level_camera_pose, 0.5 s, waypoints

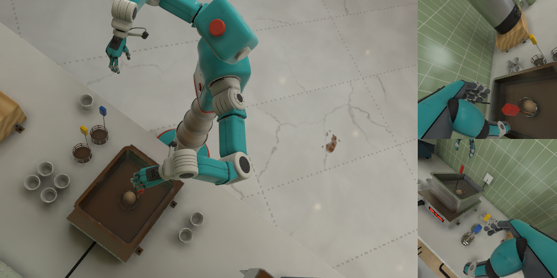R -45 977 601, 26 95 -16, -53 0 -85, 50, tips 10 1 82, 16 61 83, 5 61 83, -6 27 43, -14 26 39. L 49 954 238, -3 100 -1, 98 3 18, 46, tips 10 -3 82, 14 -59 83, 3 -59 83, -8 -59 81, -18 -60 71. Camera 1295, 21 91 35, 97 -23 0
R489744400526595484447500415050t500500500i500500500m500500500r500500500l500500500 L512739309497600499598503518046t500500500i500500500m500500500r500500500l500500500

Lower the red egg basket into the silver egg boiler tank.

L514734311497600499598503518050t500502500i500499500m500498500r500498500l500499500
